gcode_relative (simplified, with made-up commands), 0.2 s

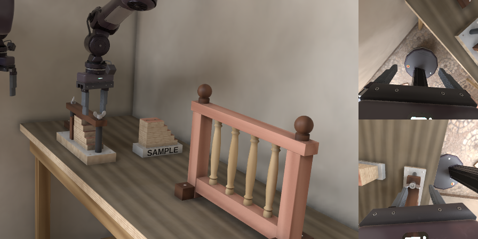R 337 -239 169, -1 1 -100, -98 21 1, 56. L 272 144 179, 0 -1 -100, 24 -97 1, 110. Base. Camera -825 -1273 540, 83 51 -24, 54 -84 7

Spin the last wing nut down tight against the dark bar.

T1 G91 G1 X-6.1 Y-17.0 Z-0.5 A0.0 B-0.3 C4.5 S55.9
T2 G91 G1 X0.5 Y0.1 Z-0.1
